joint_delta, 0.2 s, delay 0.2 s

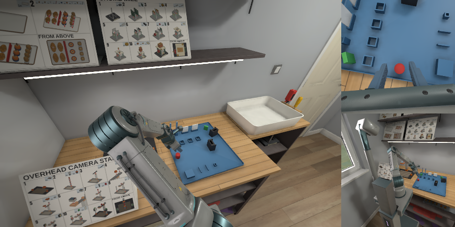R joints -45 47 -53 120 18 22 64, 518 -84 107, 12 -48 -87, -97 -25 0, 45. Torso joints 608. Base. Camera 7 124 775, 77 -24 -59, -30 -96 0

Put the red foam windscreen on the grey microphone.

R530541541498525461507500 B500500500
